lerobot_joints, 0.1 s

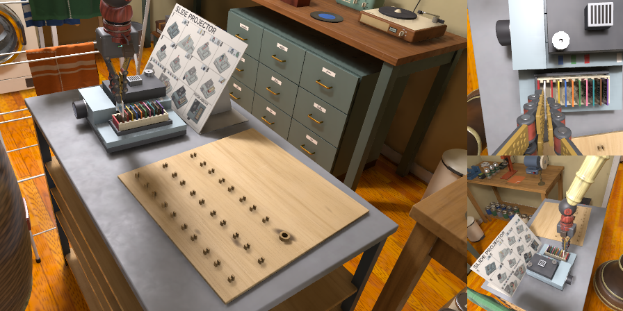R joints -39 31 34 88 12 24 -66, 471 384 153, -1 10 -99, 100 7 0, 2. Torso joints 396. Base. Camera 226 -590 671, 44 69 -58, 87 -48 10
{"j1.pos": -38.6, "j2.pos": 30.6, "j3.pos": 33.7, "j4.pos": 88.1, "j5.pos": 12.2, "j6.pos": 24.4, "j7.pos": -66.3, "grip.pos": 1, "t1.pos": 395.7, "forward.pos": 0.0, "left.pos": 0.0, "turn_left.pos": 0.0}

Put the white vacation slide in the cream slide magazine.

{"j1.pos": -38.5, "j2.pos": 31.3, "j3.pos": 34.2, "j4.pos": 87.6, "j5.pos": 13.1, "j6.pos": 23.4, "j7.pos": -67.2, "grip.pos": 0, "t1.pos": 395.8, "forward.pos": 0.1, "left.pos": 0.1, "turn_left.pos": 0.0}
